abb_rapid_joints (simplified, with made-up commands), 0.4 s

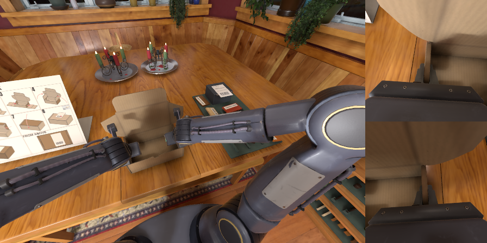R joints -14 10 17 127 -62 38 70, 417 -106 796, 55 3 -83, 7 -100 1, 9. L joints -53 10 -21 128 -58 38 77, 403 103 796, 55 4 -83, 6 -100 0, 9. Torso joints 283. Base. Head -17 46. Camera 46 -24 1298, 66 -20 -72, -29 -96 0
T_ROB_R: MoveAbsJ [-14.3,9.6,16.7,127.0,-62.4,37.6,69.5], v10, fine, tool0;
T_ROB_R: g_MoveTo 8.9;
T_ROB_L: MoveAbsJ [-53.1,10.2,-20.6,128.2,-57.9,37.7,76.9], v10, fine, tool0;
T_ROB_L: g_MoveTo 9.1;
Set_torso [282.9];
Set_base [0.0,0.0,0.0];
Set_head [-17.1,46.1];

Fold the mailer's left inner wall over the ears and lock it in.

T_ROB_R: MoveAbsJ [-14.7,9.5,16.2,128.1,-65.9,36.2,72.4], v20, fine, tool0;
T_ROB_R: g_MoveTo 29.9;
T_ROB_L: MoveAbsJ [-53.4,9.9,-21.2,129.2,-60.9,37.0,79.3], v10, fine, tool0;
T_ROB_L: g_MoveTo 30.1;
Set_torso [281.8];
Set_base [0.0,0.1,0.0];
Set_head [-16.9,46.1];
